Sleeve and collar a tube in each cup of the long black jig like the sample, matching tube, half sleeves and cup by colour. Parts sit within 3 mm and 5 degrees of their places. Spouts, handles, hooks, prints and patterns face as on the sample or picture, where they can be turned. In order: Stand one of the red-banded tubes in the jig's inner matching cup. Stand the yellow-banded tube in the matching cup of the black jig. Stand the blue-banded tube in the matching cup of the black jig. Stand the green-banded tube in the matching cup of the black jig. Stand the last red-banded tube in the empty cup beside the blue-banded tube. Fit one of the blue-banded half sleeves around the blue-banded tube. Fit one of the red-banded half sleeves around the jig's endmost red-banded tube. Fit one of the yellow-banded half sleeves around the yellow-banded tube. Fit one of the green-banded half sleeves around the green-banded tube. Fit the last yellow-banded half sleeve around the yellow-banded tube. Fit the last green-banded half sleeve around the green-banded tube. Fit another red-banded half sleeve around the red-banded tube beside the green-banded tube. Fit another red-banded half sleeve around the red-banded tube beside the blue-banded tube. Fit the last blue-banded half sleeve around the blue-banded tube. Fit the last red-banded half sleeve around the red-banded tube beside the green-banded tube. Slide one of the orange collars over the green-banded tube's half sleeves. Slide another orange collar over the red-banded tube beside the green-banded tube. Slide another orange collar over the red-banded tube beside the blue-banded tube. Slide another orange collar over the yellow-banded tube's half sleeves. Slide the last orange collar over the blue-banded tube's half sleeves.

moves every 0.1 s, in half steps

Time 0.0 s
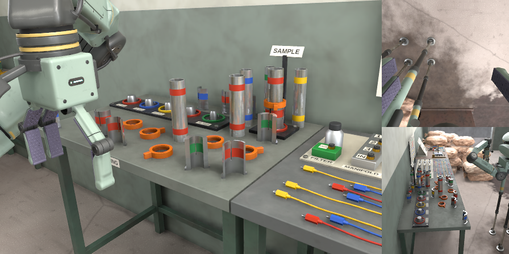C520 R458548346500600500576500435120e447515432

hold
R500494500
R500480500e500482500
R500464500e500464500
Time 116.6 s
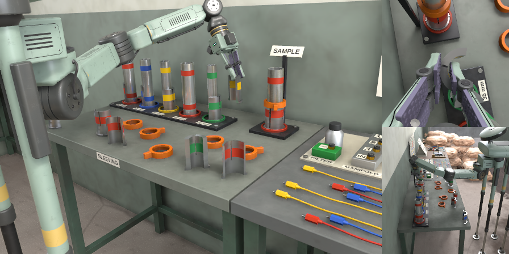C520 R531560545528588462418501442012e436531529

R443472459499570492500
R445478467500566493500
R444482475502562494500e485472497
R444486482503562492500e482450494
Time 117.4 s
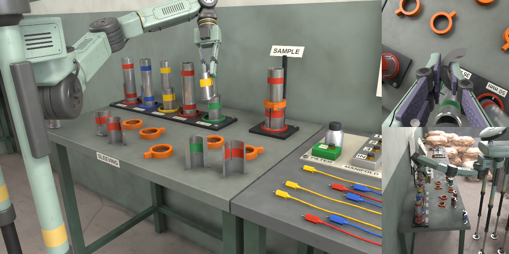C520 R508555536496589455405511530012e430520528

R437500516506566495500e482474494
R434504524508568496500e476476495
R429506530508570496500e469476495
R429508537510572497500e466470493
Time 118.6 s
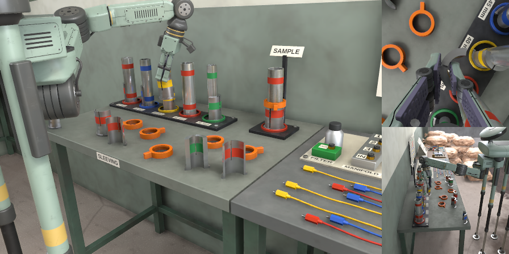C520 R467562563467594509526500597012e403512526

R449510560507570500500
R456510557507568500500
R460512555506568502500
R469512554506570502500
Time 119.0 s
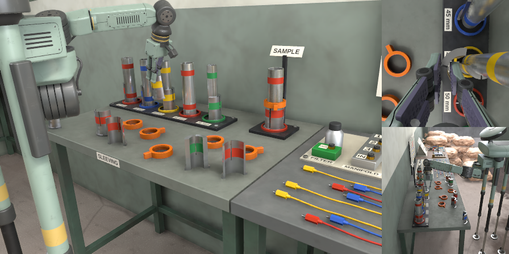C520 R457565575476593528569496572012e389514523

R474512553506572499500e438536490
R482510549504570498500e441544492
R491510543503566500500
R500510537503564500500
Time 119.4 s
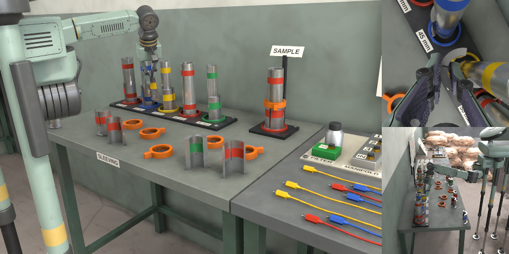C520 R453567586494592539595494529012e377521521

R505512534500562497500
R508514530498560496500
R510514527499558494500
R512514524501552496500
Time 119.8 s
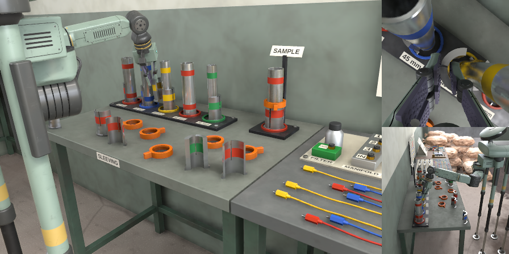C520 R455571592513592536599491486012e372529521

R513514519499546494500
R512516511500532497500
R508516506500520497500
R503510502501510498500
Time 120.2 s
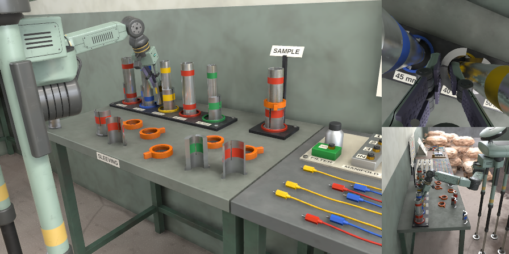C520 R457575595524592531592489462012e372535522

hold
hold
hold
hold
R501498498494504491500
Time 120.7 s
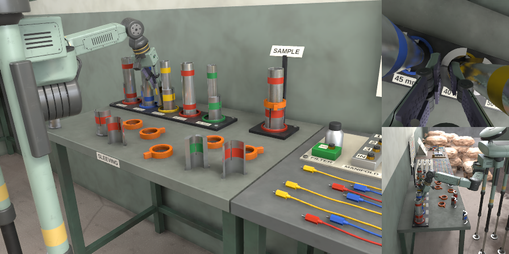C520 R457575596525592531591489461012e372535522

R501500498489508485500
R502502497491506486500
R506500495494504491500
R507502493
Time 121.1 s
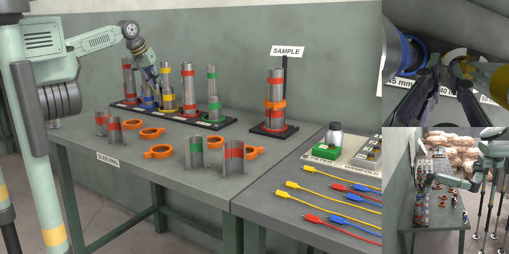C520 R458576595534591524588478458012e371539522

R505506494498500499500
R502510497
R500510500
R497510500
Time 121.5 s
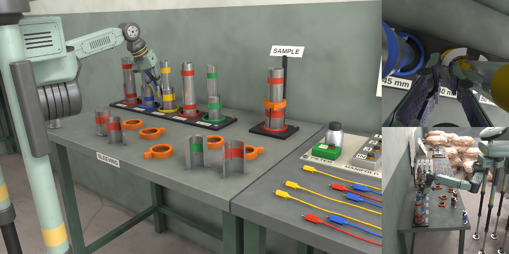C520 R459578594534591524588478458012e371541522

R497510500
R497506500
hold
hold
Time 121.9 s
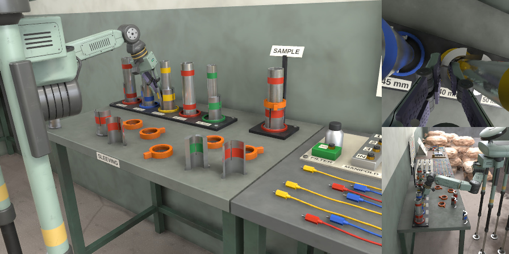C520 R459580594535591523588477458012e370542522

R499502502500500500510
R499502502500500500503
R498498499
R498490496
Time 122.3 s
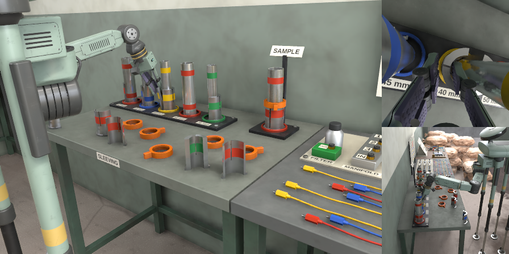C520 R458580595535591523588477458016e370542522

R495482494
R494478491
R491476491
R491474491
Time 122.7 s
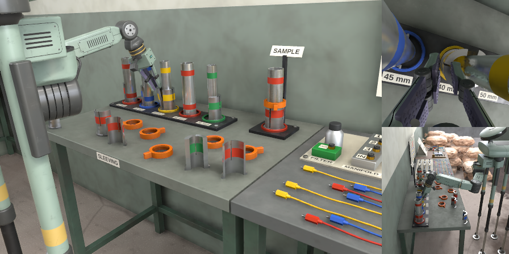C520 R457576593535591523588477458015e369540521

R492472477502502501500
R496472450503508502500
R507476421505514504500
R525482397505518504500
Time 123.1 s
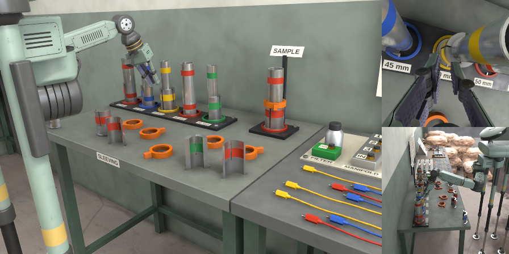C520 R457570583535591524586479453015e364537518

R541490382504522505517
R553496378505522506500
R559500377506522505500
R563502375505524504500
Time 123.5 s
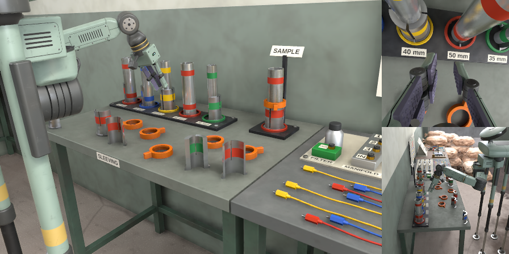C520 R467569558535591523578485440028e362534516

R562502377505524504500
R562504380505522504500
R566504375505522504500
R565502379505522504500
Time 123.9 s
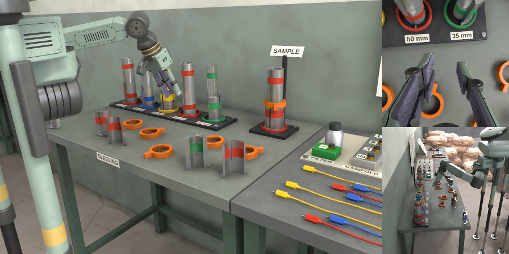C520 R480569533536591522568490427032e368529519

R566502378505524504500
R565504379506524502500
R565504376508522503500
R564504381508522503500
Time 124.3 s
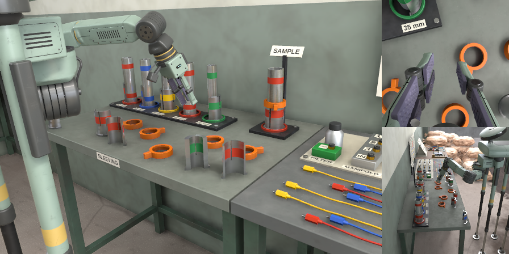C520 R493570507537591521556496417032e385521525

R564504381505522504500
R558504392503520502500e621476511
R548502409503516502500e611504514
R535502434504512501500e589516510
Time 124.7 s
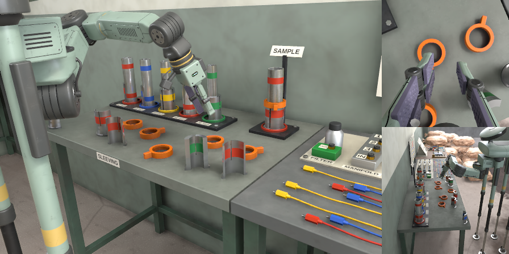C520 R505571484537591519543501410032e411515528

R520500462503508500500
R508500481
hold
hold
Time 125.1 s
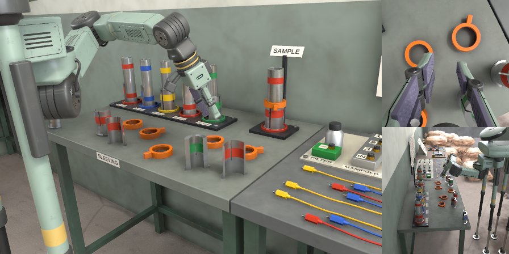C520 R508571478538590519540503408032e418516528

hold
B496500500
B483500500
B467500500
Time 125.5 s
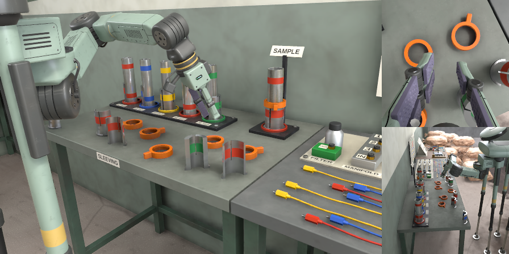C520 R506571477538591519540502408032e416516526

B455500500
B453501500
B458501500
B474500500
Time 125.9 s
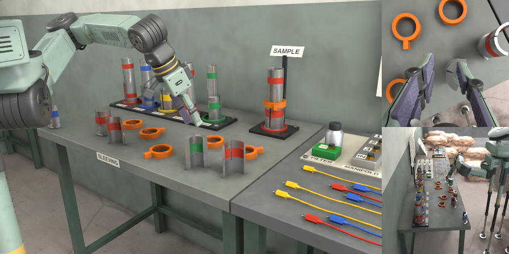C520 R494571463538590519540503408032e404516512

hold
hold
hold
hold
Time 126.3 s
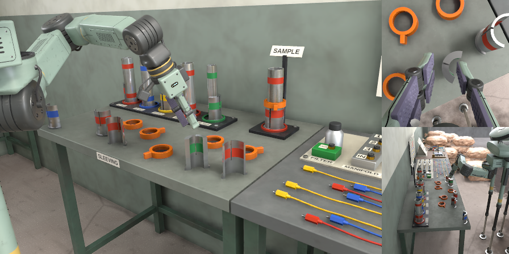C520 R493571461538590519540502408032e402516510

hold
hold
R502518501
R503534500
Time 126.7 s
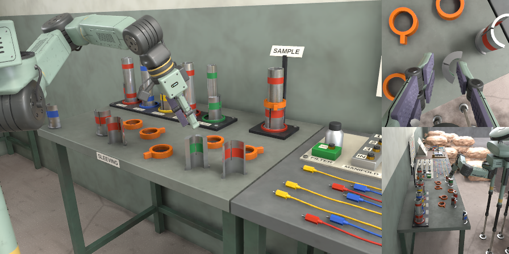C520 R493572461538590519540502408032e403517511

R503544500
R500542500
R500526500500502500500
R500508500
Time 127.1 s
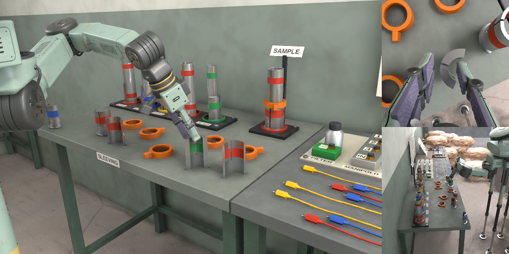C520 R493580461538590519540502408032e404520511

hold
hold
R500508500
R500514500500498500468
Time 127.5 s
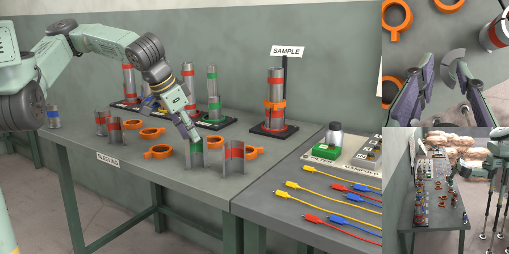C520 R493581461538590519539502408032e404520511

hold
hold
R500500500
hold
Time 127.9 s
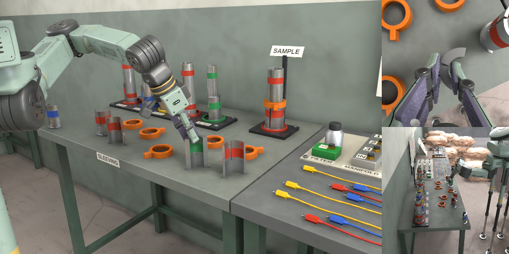C520 R493582461538590519540502408015e404520512

hold
hold
hold
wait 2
R499486504
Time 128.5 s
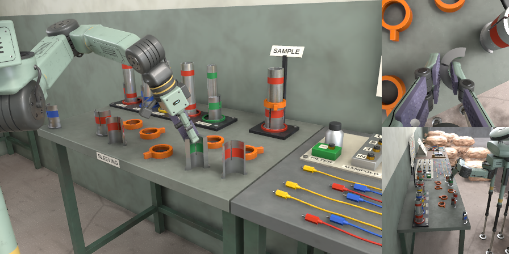C520 R493582461538590519540503408015e404520512

R500470510499496502500
R501454530500486500500
R499446553501476498500
R498452585504464498500
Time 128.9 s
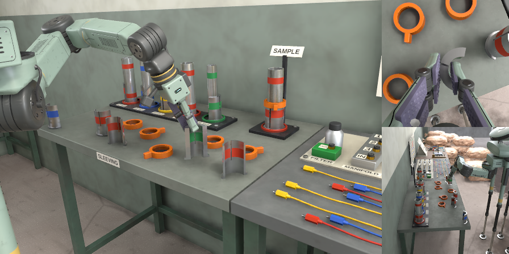C520 R493574467535591522548503412015e401517511

R499462608504456498500
R498474619504450498500e477504501
R499480625504446498500e490528510
R499488625504448498500e497522508
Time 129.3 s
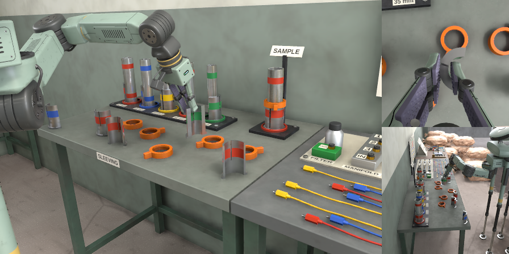C520 R493569491526590535575504434015e396517511

R499490625505448496500
R499490625505450496500
R500490626504452495500
R504494631502452494500
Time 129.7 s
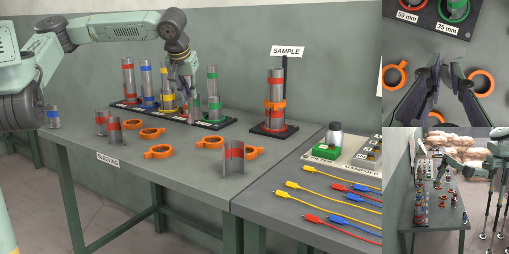C520 R493567518513589544594504465015e397518511

R508498632502456494500
R514500628499464494500
R520502623497478493500
R524504596494502491500
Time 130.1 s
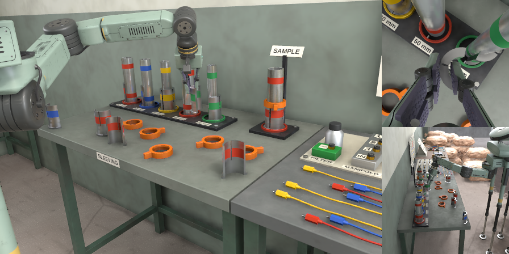C520 R495568545504590544600500491015e402520512

R526508570493524490500
R526510546491538489500
R524512532493540490500
R518516516496532492500
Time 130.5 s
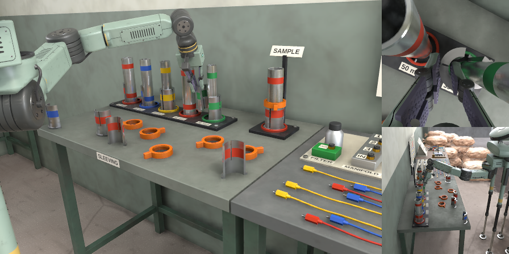C520 R500571557519592535595492470015e401527513

R511516505497520493500
R506508502
R502500501501504498500
hold
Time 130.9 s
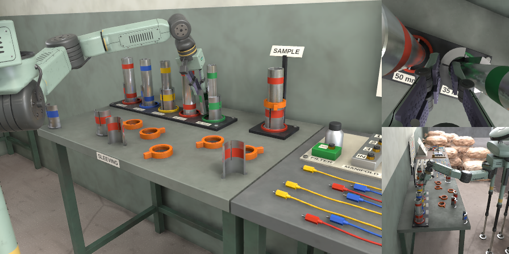C520 R502574558524592532592489462015e400530514

hold
R500498497493502493500
R501500498491506486500e479530505
R502500497492506487500
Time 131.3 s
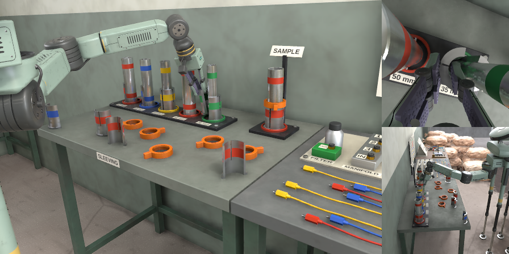C520 R502574558529591528590483460015e398533515

R505500494494502491500
R505502494
R504504495
R502508497
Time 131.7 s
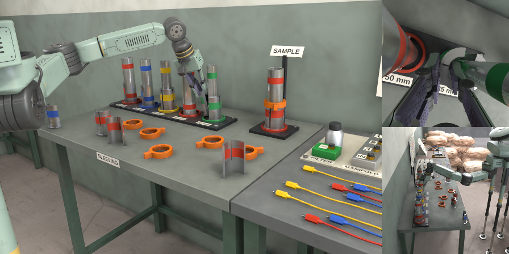C520 R503576557533591525589479460015e397535515

R501510498
R497512500
R496510502498500499500
hold
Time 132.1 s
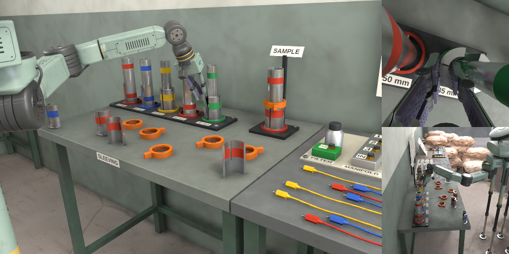C520 R503579557533591525589479460015e397537515

hold
R498498499
hold
R498502499502500501510
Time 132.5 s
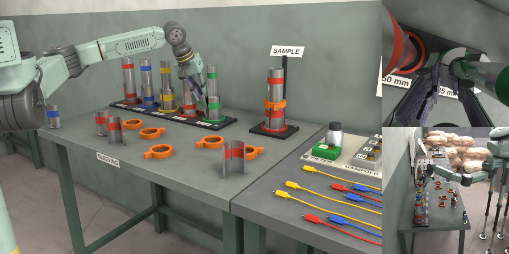C520 R503579557533591525589478460014e397537515

R500502500502500501504
R497500500
R497494498
R496486495
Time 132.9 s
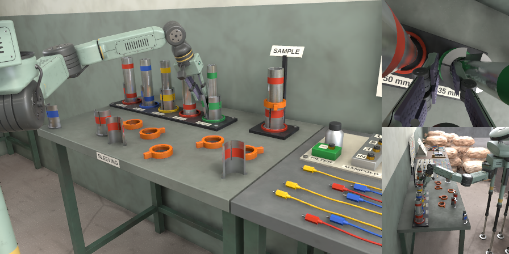C520 R502578557533591526589479460019e396537515

R496480492
R493478493
R491476491
R492472487500502500500
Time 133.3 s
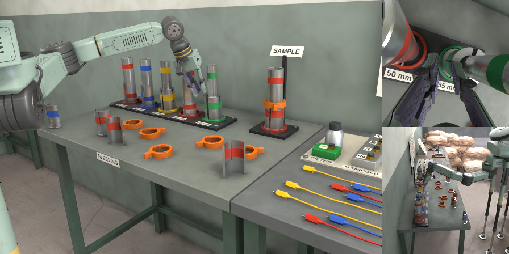C520 R501574555533591526589479460019e395534515

R495472466500506500500
R496474440502508501500
R502480408504514505500
R510484384505518506505
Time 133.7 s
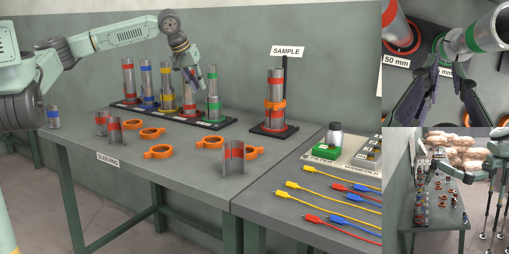C520 R500568543533591525587481454019e392531514

R518492372506520505500
R520496369506522505500
R520500369505522506500
R523500366505522506500
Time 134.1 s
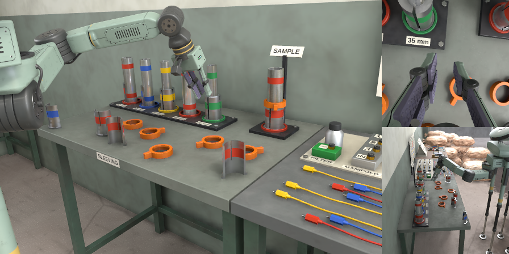C520 R504567516534591525579487441024e395526513

R524500367506522505500
R523502369506522505500e556480494
R523504369506522505500e569482490
R524504372506520505500e577478486
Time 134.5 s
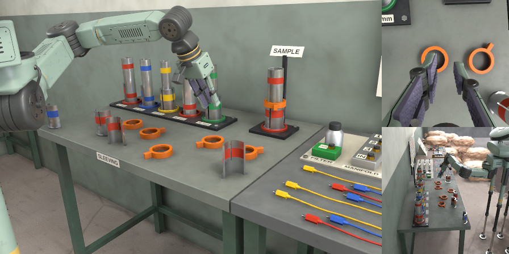C520 R509568488535591525569493428024e406521512

R524506367506522505500e587476479
R524508367505522506500
R523512376505520506500
R521514389506518505500
